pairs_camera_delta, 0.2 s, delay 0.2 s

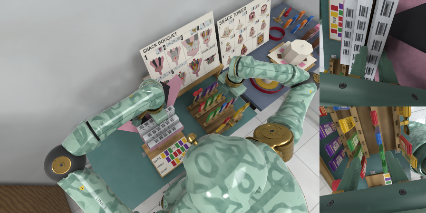R 300 -48 785, 5 44 90, 56 73 -39, 44. L -14 51 705, 5 43 90, -57 -73 38, 20. Base. Camera 905, -5 -43 -90

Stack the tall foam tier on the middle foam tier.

R: position x=+0 y=+0 z=+0 | L: position x=+2 y=+7 z=+14 rotation rx=+0.1 ry=+0.0 rz=+0.0 grip=-1 | base forward=+0 left=+0 turn_left=+0.0
